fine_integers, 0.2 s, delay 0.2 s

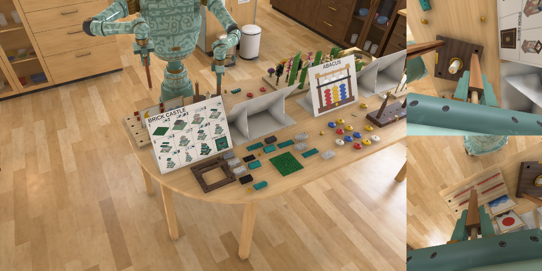R 405 -211 345, 1 1 -100, 0 100 1, 20. L 537 176 239, -1 -1 -100, 98 -18 -1, 19. Base. Camera 1942 -249 1209, -71 16 -69, 24 97 -2
40541,-21069,34543,-8,31365,83,1956,53715,17596,23866,-24109,-20135,173,1940,0,0,0

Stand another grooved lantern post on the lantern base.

40526,-21049,34559,-9,31365,83,0,53703,17657,22788,-24323,-19813,34,29,-2,5,0
